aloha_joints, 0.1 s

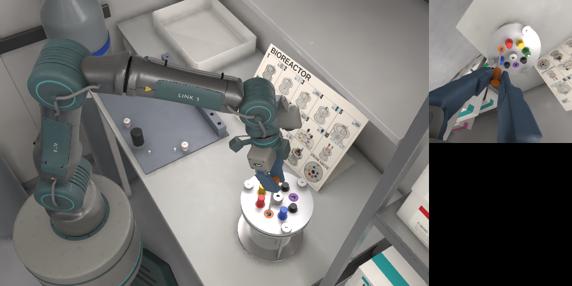R joints 59 10 94 -6 61 24, 291 -482 351, 5 -27 -96, 99 16 1, 17. Torso joints 174. Base. Camera -248 -668 1223, 50 34 -80, 56 -83 0
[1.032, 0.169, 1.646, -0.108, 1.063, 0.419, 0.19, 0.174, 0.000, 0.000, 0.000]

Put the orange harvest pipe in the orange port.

[1.031, 0.186, 1.726, -0.116, 0.968, 0.432, 0.09, 0.174, 0.000, 0.000, 0.000]
